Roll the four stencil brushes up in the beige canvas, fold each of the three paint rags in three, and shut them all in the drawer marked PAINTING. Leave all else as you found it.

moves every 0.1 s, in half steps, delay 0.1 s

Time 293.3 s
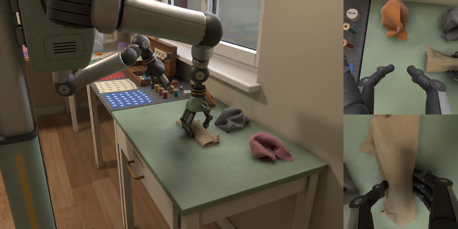C523 R521637534499600499409499459047t500466645i523531647m500531647r477532647e519531470 L492609584546587520541500409026t500523645i523397629m500479647r477398629e387595556

R499494497i500495499
R499496497i500495499
R499496497t500507499
R499496497t500505500i500497500m500497500r500497500
R498494499m500496500
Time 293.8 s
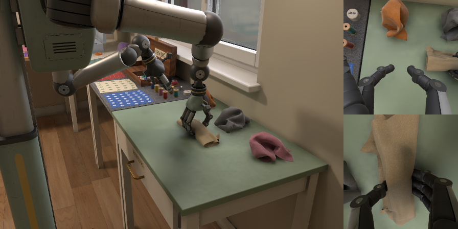C523 R522636534499600499409499459043t500469645i523530646m500530646r477530646e520530469 L492608584546587520541500409026t500523645i523397629m500479647r477398629e387595556

R498494499t500507499i500496500r500496500
R499494497t500508498i500495499m500495499r500495499
R501494498t500509498i500494499m500494499r500494499
R501496498t500510498m500494499
R499496497t500509498i500495499m500494499r500494499
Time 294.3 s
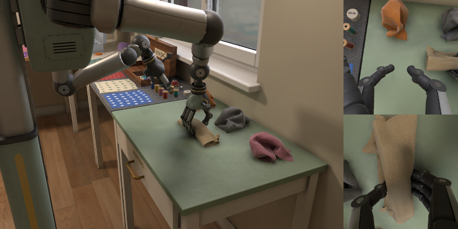C523 R522635534499600499409499458039t500471644i523528646m500528646r477528647e520529469 L492608584546587520541500409026t500523645i523397629m500479647r477398629e387595556

Rt500508498i500495499m500494499
Rt500507498i500495499r500494499
Rt500507498i500495499m500495499
Rm500495499
Rr500495499
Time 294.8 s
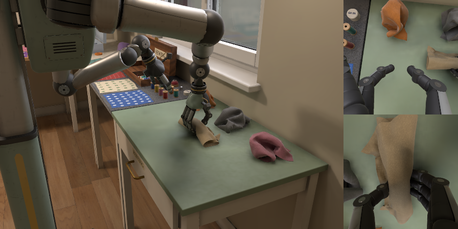C523 R522634534499600499409499458030t500477643i523524646m500524646r477525646e520529469 L492608584546587520541500409026t500523645i523397629m500479647r477398629e387595556

Rt500506499i500496500
hold
Rm500495499
Ri500495499
Rt500507498
